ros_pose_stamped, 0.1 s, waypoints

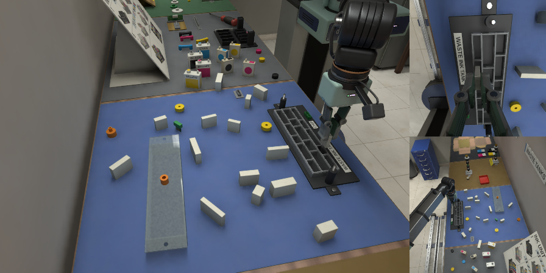R 681 -400 75, 0 0 -100, 1 -100 0, 7. Base. Camera 1093 -734 480, -74 11 -66, 17 98 -2
pose: {position: {x: 0.6807, y: -0.4004, z: 0.0747}, orientation: {x: -1.000, y: -0.003, z: -0.002, w: 0.000}}
gripper: {position: 0.0073}
base: {forward: 0.0000, left: 0.0000, turn_left: 0.000}

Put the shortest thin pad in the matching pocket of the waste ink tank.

pose: {position: {x: 0.6806, y: -0.4003, z: 0.0516}, orientation: {x: -1.000, y: -0.003, z: -0.002, w: 0.000}}
gripper: {position: 0.0053}
base: {forward: -0.0006, left: 0.0001, turn_left: 0.000}
